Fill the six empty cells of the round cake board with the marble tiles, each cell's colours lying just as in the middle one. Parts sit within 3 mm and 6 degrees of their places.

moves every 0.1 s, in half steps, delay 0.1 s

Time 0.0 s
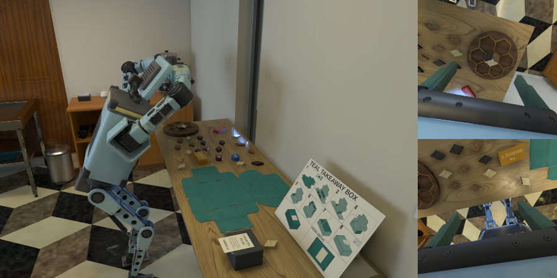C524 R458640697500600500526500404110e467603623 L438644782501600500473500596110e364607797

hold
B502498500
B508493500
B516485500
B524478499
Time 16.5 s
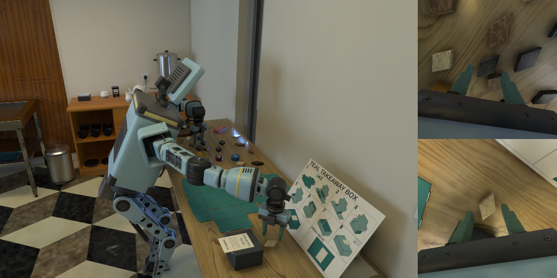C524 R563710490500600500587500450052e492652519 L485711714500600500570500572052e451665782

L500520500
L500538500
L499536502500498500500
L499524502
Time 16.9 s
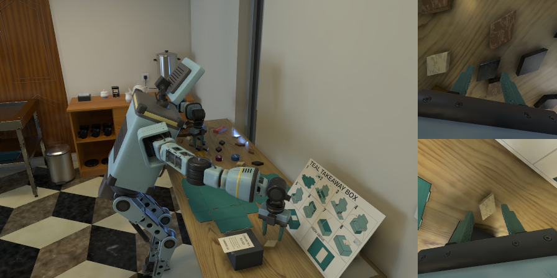C524 R563710490500600500587500450052e492652519 L485716714500600500569500572052e450668782

L500512500
hold
hold
L500500500498500499460
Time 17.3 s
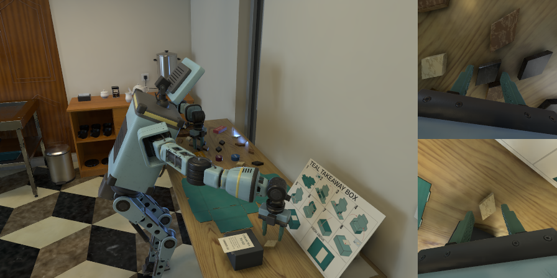C524 R563710490500600500587500450052e492652519 L485718714500600500569500572052e450669782

L500500500498500499460
L500500500500500500460
L500500500502500501490
L500498500500500500490
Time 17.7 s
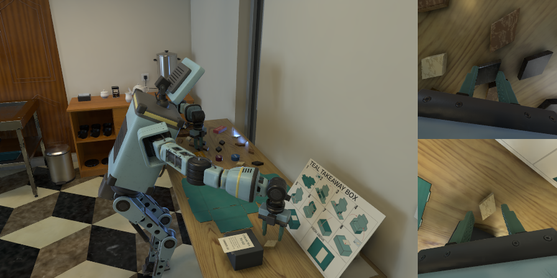C524 R563710490500600500587500450052e492652519 L485718714500600500569500572035e449669782

L500480500500500500490
L499460504
L496448519500494500500
L490450540500486500500
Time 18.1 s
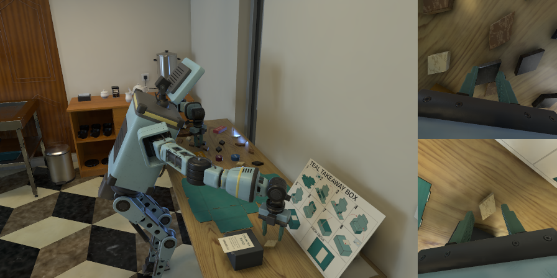C524 R563710490500600500587500450052e492652519 L485712715500600500569500573035e450667782

L483462565500478500500e432468534
L479478584500472500500
L476490595500468500500
L475498596500468500500
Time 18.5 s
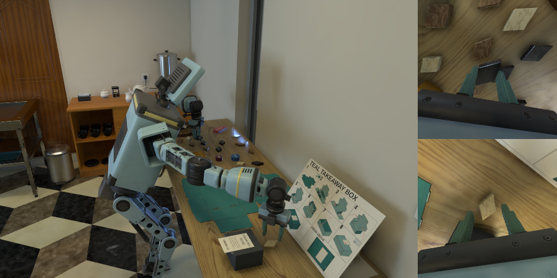C524 R563710490500600500587500450052e492652519 L480705733501600500552500585035e429660790

L475500599500468500500
L475500599500468500500
L475500596502470501500
L476500598502470501500
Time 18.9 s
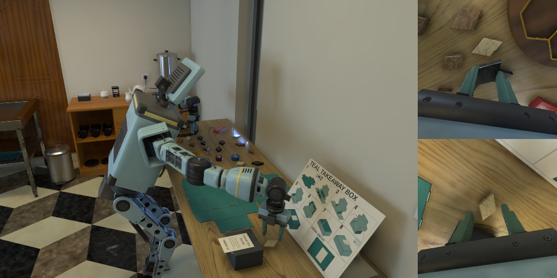C524 R563710490500600500587500450052e492652519 L475705755500600500530500595035e407657793

L476500598500470500500
L475500599500468500500
L475500599500468500500
L476500598502470501500
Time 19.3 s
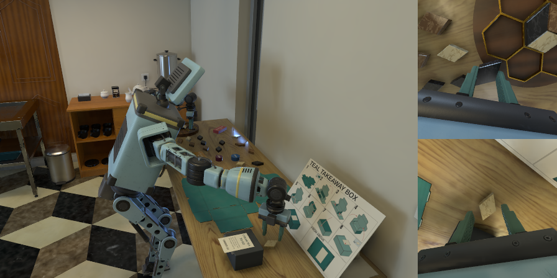C524 R563710490500600500587500450052e492652519 L469705777500600499506501600035e393654791

L476500598503470500500
L478500596501468498500
L480502590500468500500
L482504574502470501500e490504500
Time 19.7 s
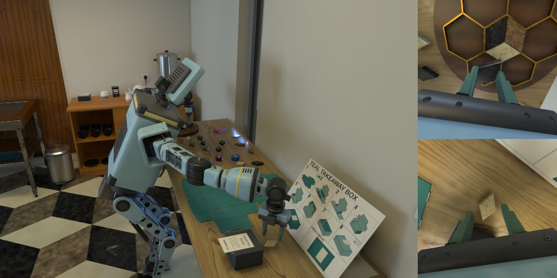C524 R563710490500600500587500450052e492652519 L464705798500600499482501598035e387652789

L487508550502476501500
L493510530500482500500
L497510510
hold
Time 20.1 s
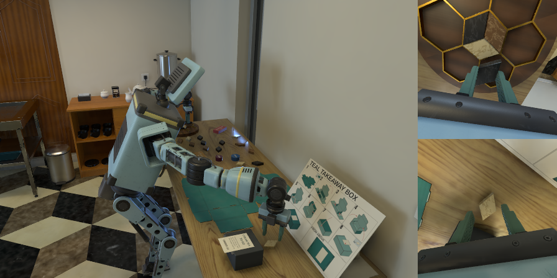C524 R563710490500600500587500450052e492652519 L462707806500600499469501595035e386653789

hold
hold
L499504502501498498500
L499508502
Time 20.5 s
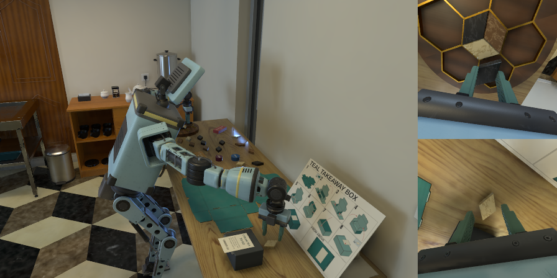C524 R563710490500600500587500450052e492652519 L462708806501600500469500595035e386652789

L499512502
L500514500
L500516500
L500516500
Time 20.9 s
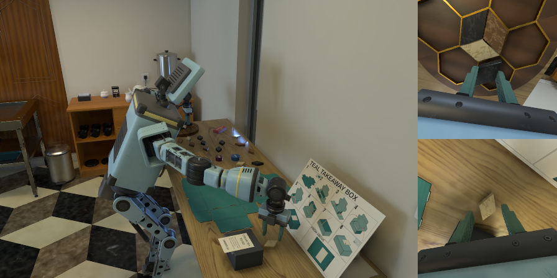C524 R563710490500600500587500450052e492652519 L462711806501600500468500595035e386653789

L500514497
L500512497
L500506497
hold
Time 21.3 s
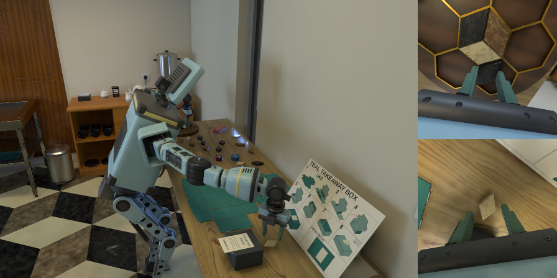C524 R563710490500600500587500450052e492652519 L461713805501600500468500595035e386653789

hold
L500500500500500500510
L500500500500500500508
hold
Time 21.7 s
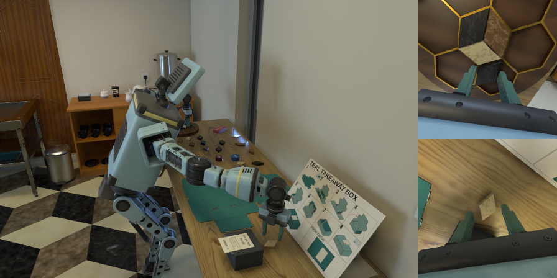C524 R563710490500600500587500450052e492652519 L461713805501600500468500595043e386653789

hold
L501490498
L504470498
L520462490500502500509
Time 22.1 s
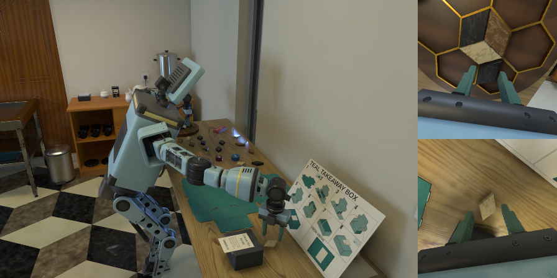C524 R563710490500600500587500450052e492652519 L462710805501600500468500595043e386652789

L545466477499506502500
L568478466499510502500
L584490458500514500500
L589498455502516501500
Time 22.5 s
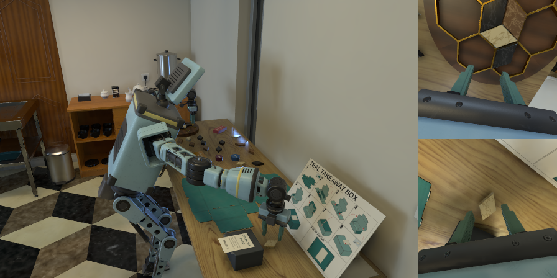C524 R563710490500600500587500450052e492652519 L476705798500600500475500597052e399655792

L592498454502516501500
L593498453500516500500
L593500453501518498500e592510494
L592500454501518498500e591504489
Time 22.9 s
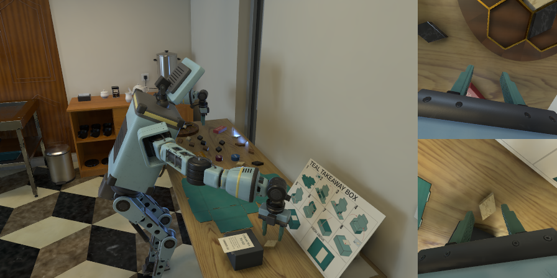C524 R563710490500600500587500450052e492652519 L496705788500600500488500599052e420659792

L592500454500518500500e596504482
L592500454500516500500
L593498453501516498500
L593498453501518498500
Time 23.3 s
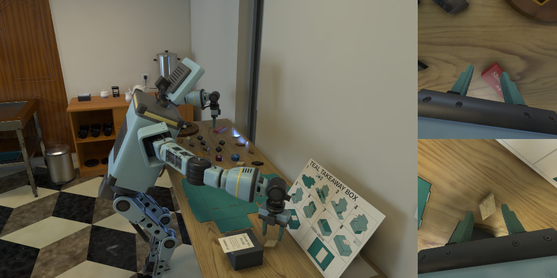C524 R563710490500600500587500450052e492652519 L517705778500600500501500600052e441660787

L593500453500518500500
L592502454500516500500
L592500454500516497500
L585506457500518497500e580492440
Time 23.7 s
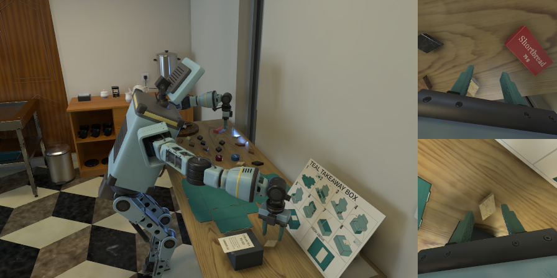C524 R563710490500600500587500450052e492652519 L538705768500600500514500599052e462660776

L575516464501518498500e570492440
L555524474501514498500
L531526486501510498500
L511522496500508500500
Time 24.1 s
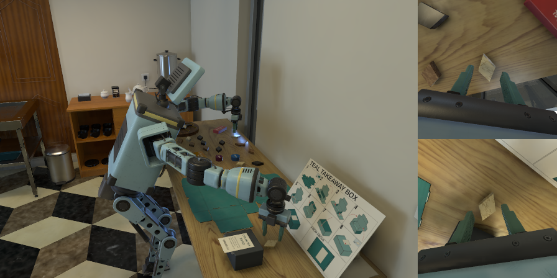C524 R564710490500600500587500450052e492652519 L550710761500600500525500597052e473660765

L503510500
hold
hold
L502520501501504498500
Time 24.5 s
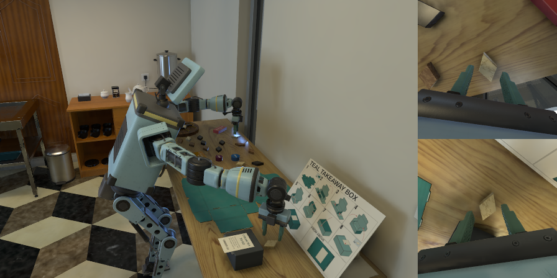C524 R563710490500600500587500450052e492652519 L550711761500600500527500596052e473661765

L505538504500508500500
L503536502500506500500
L503520500
L500510500
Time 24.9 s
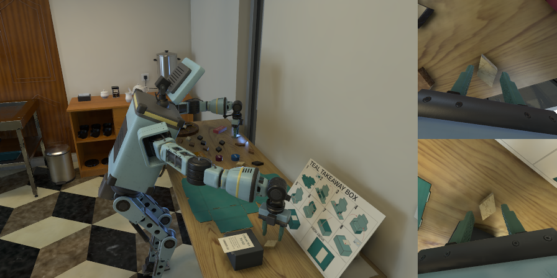C524 R564710490500600500587500450052e492652519 L551718762500600500530500595052e474664764

L500504500
L500502500
L500502500500500500460
L500500500500500500460
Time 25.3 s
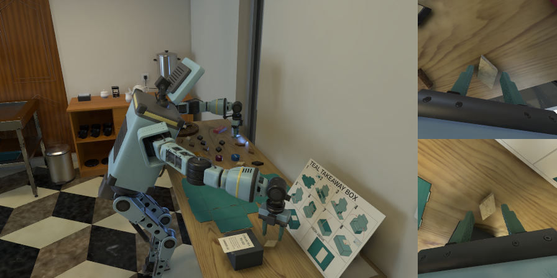C524 R563710490500600500587500450052e492652519 L551718762500600500530500595049e474664764

L500498500500500500460
L500498500500500500465
L500496500
L500480500
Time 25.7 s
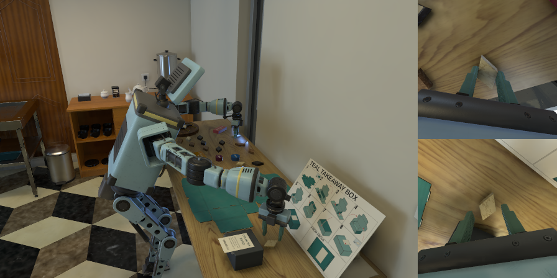C524 R563710490500600500587500450052e492652519 L551718762500600500531500595035e474664764

L497460500500502500500
L483448510500508500500
L466448522500516500500
L445462536499526502500
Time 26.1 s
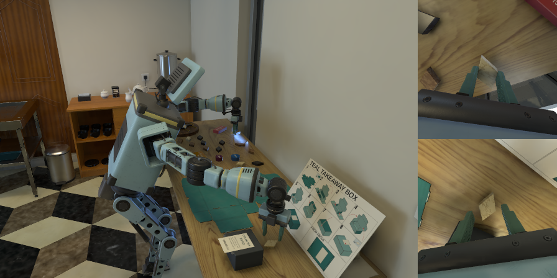C524 R564710490500600500587500450052e492652519 L547708764501600501537499593035e470660768

L430478543499534502500e437492557
L422492546499538502500e425496559
L421498548499538502500e422498554
L420500550499538502500
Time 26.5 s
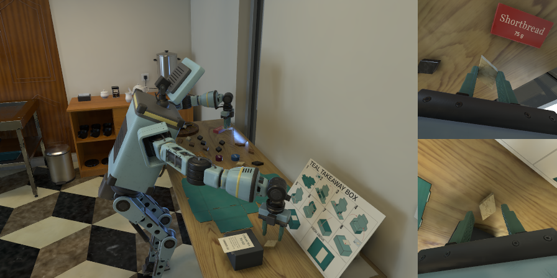C524 R563710490500600500587500450052e492652519 L531705774500600500561500580035e454659781

L420500550500538500500
L422500546500538500500
L421502548499538502500
L423500549499538502500
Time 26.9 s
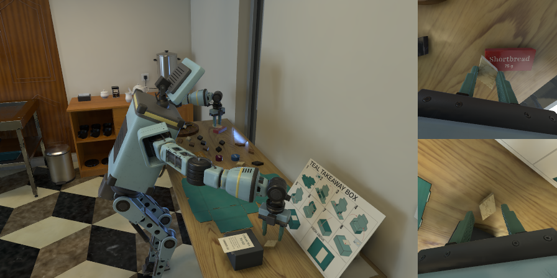C524 R563710490500600500587500450052e492652519 L513705784501600500581499558035e436659789

L421500551499538502500
L421500548500538500500
L422500546500538500500
L421500548500538500500
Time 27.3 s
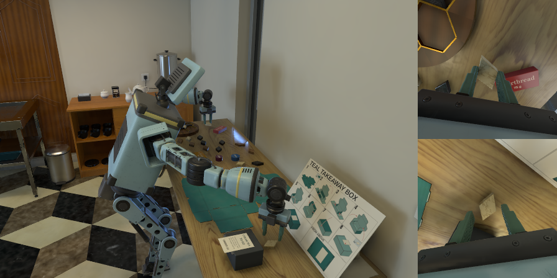C524 R563710490500600500587500450052e492652519 L496705795501600500595499532035e419658792

L423500549499536502500
L423500549499536502500
L423502549500538500500
L428502546500538500500
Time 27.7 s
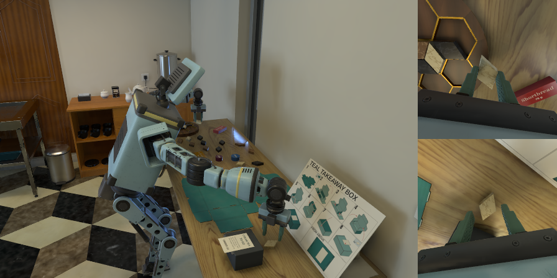C524 R563710490500600500587500450052e492652519 L478705806500600500600500504035e402656792

L435504539500538500500
L458510526500530500500
L476514515500520500500
L490510507500510500500
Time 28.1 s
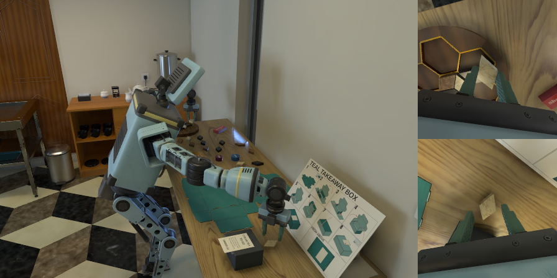C524 R563710490500600500587500450052e492652519 L468707812501600500598499482035e394654791

hold
hold
hold
R496522495499506502500 L501508498
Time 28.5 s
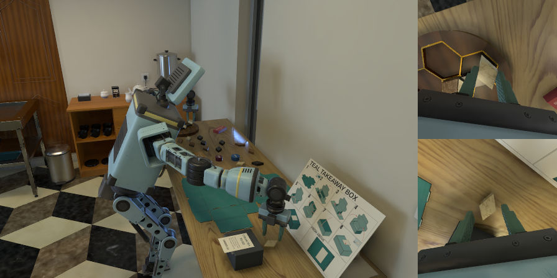C524 R563710490500600500587500450052e492652519 L468708813501600500598499480035e393654791

R493542490499510502500 L501516498
R494540491500506500500 L501520498
R498526496 L500518500
R500514500 L500516500
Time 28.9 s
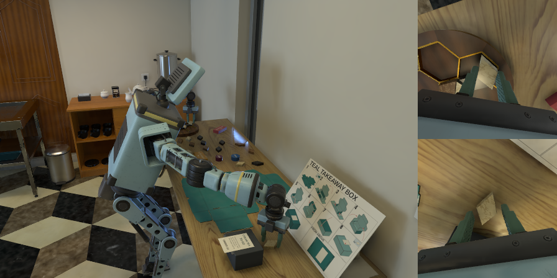C524 R562718488500600500584500446052e492655519 L468712812501600500598499480035e393655791

L502514501
hold
hold
hold
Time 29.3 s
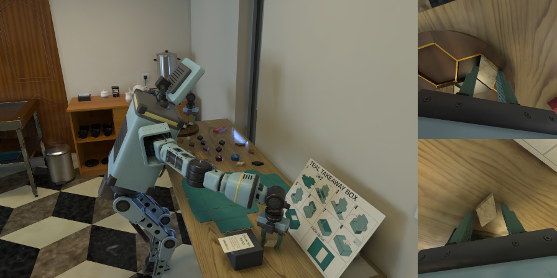C524 R563718488500600500584500446052e493655519 L468713813501600500598499480035e394655791

R499500502500500500460 L500500500500500500510
R500500500500500500460 L500500500500500500508
R500500500500500500460
R500500500500500500490
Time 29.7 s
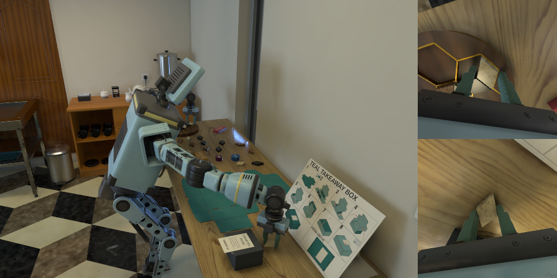C524 R562718488500600500584500446035e492655519 L468713813501600500598499480043e394655791

R500488500500500500490 L500494500
R500466503500500500490 L500480500
R498448516500498500500 L500470500500506500509
R492444537500496500500 L501466498500512500500
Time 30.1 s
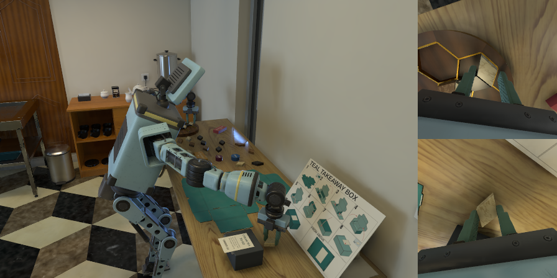C524 R562712490500600500585500447035e491653518 L468710813501600500598499479043e394654791

R489454564500490500500 L500464497500520500500
R485472589500486500500 L499466494500530500500
R483488602502484501500 L499472494500532500500
R482496607502484501500 L499486494499524502500
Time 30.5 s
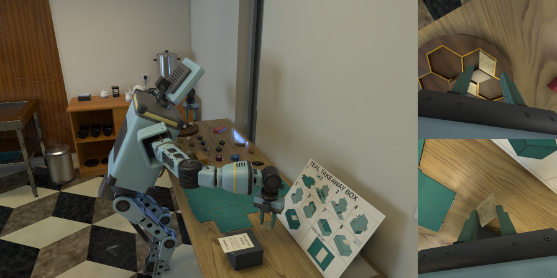C524 R559705508501600499589499455035e483653513 L468702811501600500592499460052e393654791

R481500611502484501500e489498492 L501496496500516500500
R483502612502484501500e497496498
R483500612502482501500e507496500
R482502610502482501500e514496505
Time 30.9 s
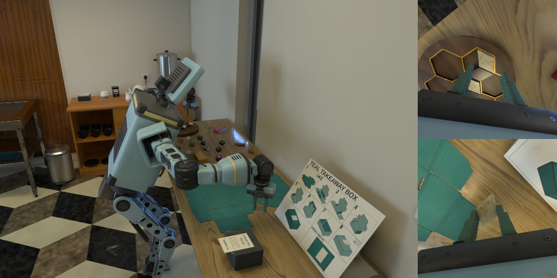C524 R555705532500600499594499467035e481652512 L468702811501600500589500454052e393653791

R484500611502484501500e521492508
R481500611502484501500e528490513
R481500611502484501500e531490519
R482500610502484501500e539488522
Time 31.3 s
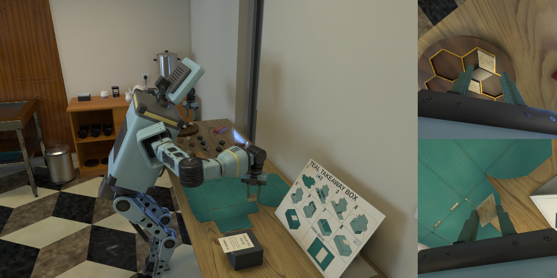C524 R552705553500600499597500477035e485651514 L468702811501600500589500454052e393654791

R484498608500482500500e542484527
R481498611500482500500e547482533
R481498611502484501500e553482540
R482500610502484501500e553484545
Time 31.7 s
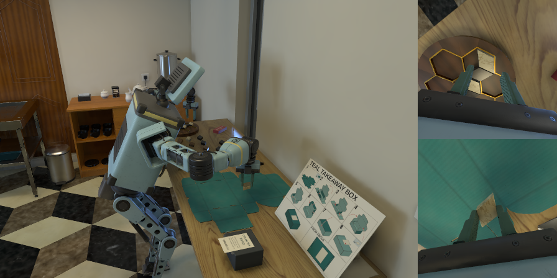C524 R547704581500600499600500491035e497647523 L468702811501600500589500454052e393653791

R482498610502484501500e556482555
R482498610502484501500e557484558
R484498608501482498500e555484567
R482498610501482498500e554484571
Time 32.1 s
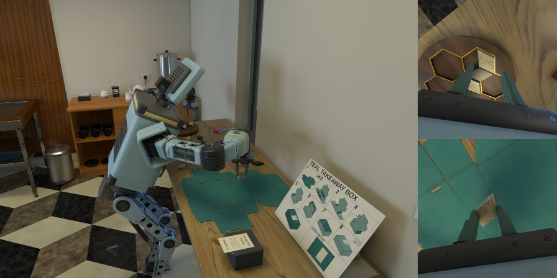C524 R543704605500600499600500504035e510643537 L468702811501600500589500454052e393654791

R482498610500484500500e552486580
R482498610502484501500e549488585
R484498608502484501500e542488587
R482498610500484500500
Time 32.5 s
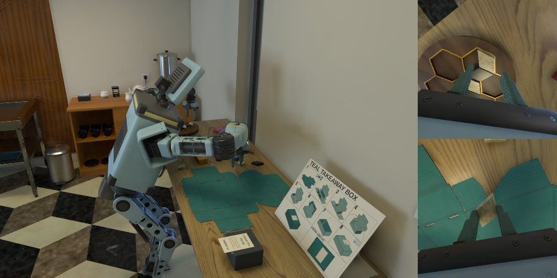C524 R540704626500600500599500515035e518641550 L468702811501600500589500454052e393654791

R481498608500484500500
R481498608501484498500
R482498610503482500500
R482500610502482501500
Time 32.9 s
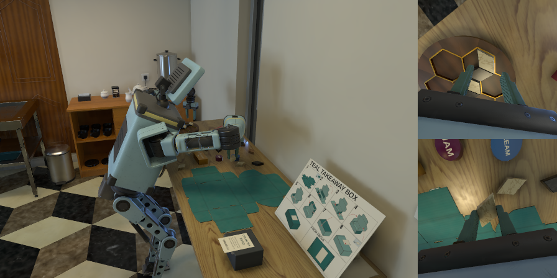C524 R535703653500600500596500530035e526640578 L468702811501600500589500454052e393654791

R484498608500484500500
R482498610501484498500
R482498610501484498500e489500607
R481500608501484498500e482504607
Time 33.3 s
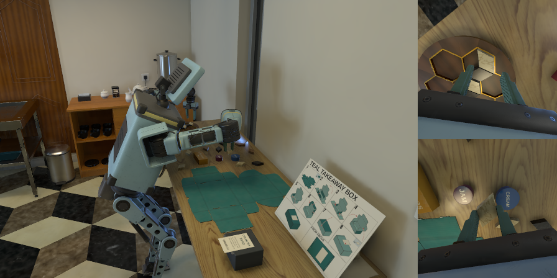C524 R531703677500600499591501541035e526641602 L468702811501600500589500454052e393654791

R483500605501484498500e476508602
R484500594502484501500e472512589
R489502574502484501500e473508572
R494506548501488498500e481508546
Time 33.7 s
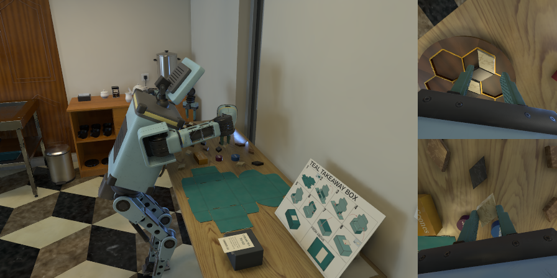C524 R528703698499600499585501552035e520643622 L468702811501600500589500454052e393654791

R498506523501494498500
R500502507
hold
hold
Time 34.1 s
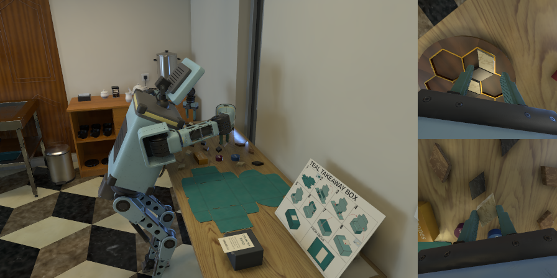C524 R527704701500600500584500555035e518644625 L468702811501600500589500454052e393654791

hold
B500502501
B499506503
B499510505
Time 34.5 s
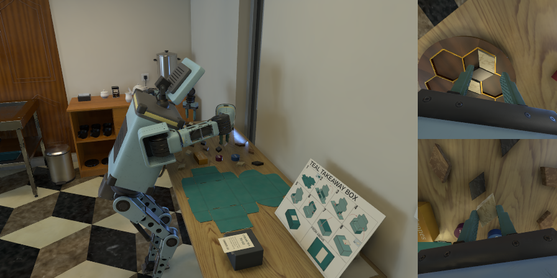C524 R527704702500600500584500555035e518644627 L467702812501600500589500454052e392654792

L498502503 B499514507
B498518510
B498522512
B497525513
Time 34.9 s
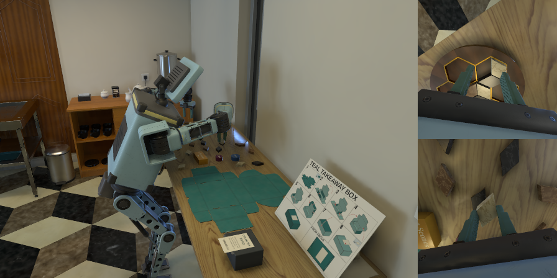C524 R522704713500600500582500557035e516644637 L459702821501600500590500457052e385654798

B497528514
B497531516
B497533517
B496534518
